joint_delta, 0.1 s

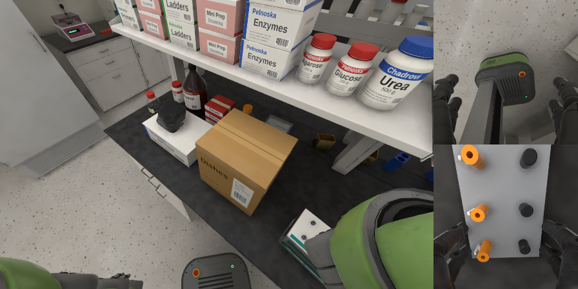R joints 81 39 14 33 148 104 73, 170 -755 917, 0 0 -100, 99 -11 0, 94, tips 18 -56 147, 18 54 147, -18 54 147, -18 -56 147. L joints 84 7 -9 68 147 99 -128, 97 435 695, -7 -28 -96, 97 -26 0, 126, tips 18 74 147, 18 -74 147, -18 -74 147, -18 74 147. Torso joints 843. Base. Head -8 51. Camera 106 -12 1684, 62 -9 -78, -14 -99 0

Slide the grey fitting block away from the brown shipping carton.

R526505495498501498505485t500519500i500468498m500467497r500535497 Lr500500500 B500500500
